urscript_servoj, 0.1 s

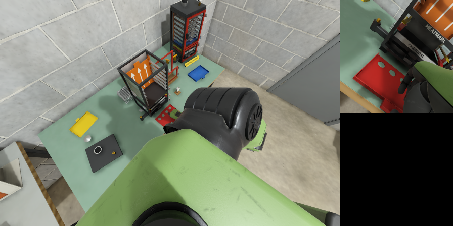R joints -39 27 101 -22 26, 258 -316 745, 7 -7 -99, 100 -5 7, 19, tips 16 23 106, 17 71 107, 6 43 74, -10 40 66. Torso joints 805. Base. Head -52 65. Camera 88 -48 1538, 26 -33 -91, -78 -62 0
servoj([-0.6728, 0.4666, 1.7607, -0.3904, 0.4574])
rq_move(204)
set_thumb([0.016, 0.023, 0.106])
set_index([0.017, 0.071, 0.107])
set_middle([0.006, 0.043, 0.074])
set_ring([-0.010, 0.040, 0.066])
set_torso([0.805])
set_base([0.000, 0.000, 0.0000])
set_head([-0.9002, 1.1343])

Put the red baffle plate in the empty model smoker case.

servoj([-0.6366, 0.4285, 1.6837, -0.3497, 0.4139])
set_thumb([0.017, 0.022, 0.106])
set_index([0.016, 0.071, 0.107])
set_middle([0.006, 0.044, 0.073])
set_ring([-0.010, 0.040, 0.065])
